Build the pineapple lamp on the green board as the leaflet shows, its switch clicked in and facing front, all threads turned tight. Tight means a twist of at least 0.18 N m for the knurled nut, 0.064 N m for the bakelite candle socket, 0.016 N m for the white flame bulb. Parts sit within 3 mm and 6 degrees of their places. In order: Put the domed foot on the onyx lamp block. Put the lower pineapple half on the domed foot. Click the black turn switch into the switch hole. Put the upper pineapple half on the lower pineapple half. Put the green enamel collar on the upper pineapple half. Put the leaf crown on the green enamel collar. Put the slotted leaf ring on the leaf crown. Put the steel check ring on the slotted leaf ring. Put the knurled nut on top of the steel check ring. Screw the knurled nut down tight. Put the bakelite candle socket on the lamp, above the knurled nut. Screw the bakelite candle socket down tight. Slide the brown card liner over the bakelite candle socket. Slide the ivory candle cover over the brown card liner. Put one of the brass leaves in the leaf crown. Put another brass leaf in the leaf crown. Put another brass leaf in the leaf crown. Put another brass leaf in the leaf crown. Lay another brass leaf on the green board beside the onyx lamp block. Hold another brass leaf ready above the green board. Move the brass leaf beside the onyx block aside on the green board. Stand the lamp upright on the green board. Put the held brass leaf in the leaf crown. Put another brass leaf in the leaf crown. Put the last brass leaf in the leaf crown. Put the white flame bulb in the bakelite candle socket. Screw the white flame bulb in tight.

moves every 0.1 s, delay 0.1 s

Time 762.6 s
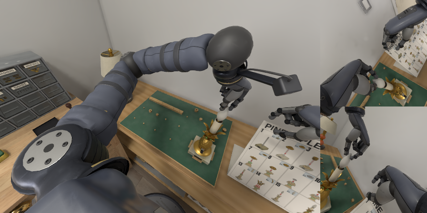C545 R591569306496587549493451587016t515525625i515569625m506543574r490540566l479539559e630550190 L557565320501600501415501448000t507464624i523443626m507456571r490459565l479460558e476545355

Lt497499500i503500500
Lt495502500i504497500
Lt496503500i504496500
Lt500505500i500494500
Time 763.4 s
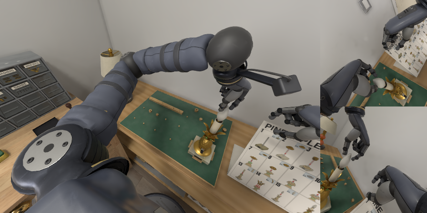C545 R591569306496587549493451587016t515525625i515569625m506543574r490540566l479539559e630550190 L557565320501600501415501448010t510470625i519435626m507456571r490459565l479460558e476545355

Lt504494499i498507499
Lt501489498i501511498
Lt499490498i502510498
Lt498492498
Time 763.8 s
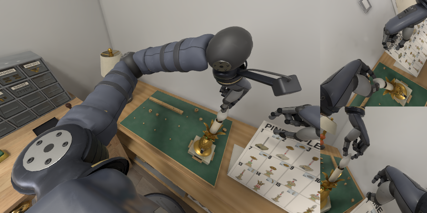C545 R591569306496587549493451587016t515525625i515569625m506543574r490540566l479539559e630550190 L557565320501600501415501448004t516467624i516439625m507456571r490459565l479460558e476545355

Lt498492498i502508498
Lt497492498i502509498
Lt497491498i503509498
Lt497490498i504509498
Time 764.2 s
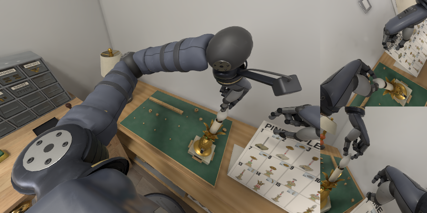C545 R591569306496587549493451587016t515525625i515569625m506543574r490540566l479539559e630550190 L557565320501600501415501448004t512467624i517440625m507456571r490459565l479460558e476545355

Lt498489498i504510497
Lt499489499i503510498
Lt500489499
Lt497498500i503501500
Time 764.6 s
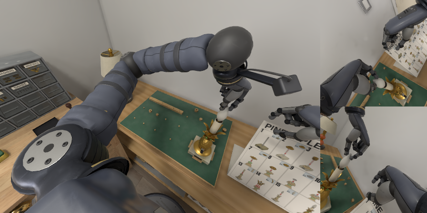C545 R591569306496587549493451587016t515525625i515569625m506543574r490540566l479539559e630550190 L557565320501600501415501448000t506463624i524444626m507456571r490459565l479460558e476545355

Lt496501500i504498500
Lt496503500i505496500
Lt498504500i502495500
Lt504506500i496493500
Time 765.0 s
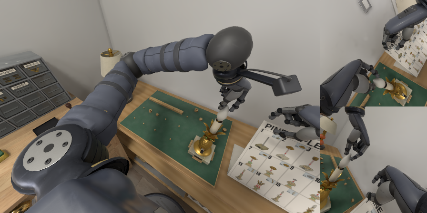C545 R591569306496587549493451587016t515525625i515569625m506543574r490540566l479539559e630550190 L557565320501600501415501448000t501464624i529442626m507456571r490459565l479460558e476545355

Lt511507500i490493500
Lt513506500i487495500
Lt510502500i491499500
Lt505496499i496505499
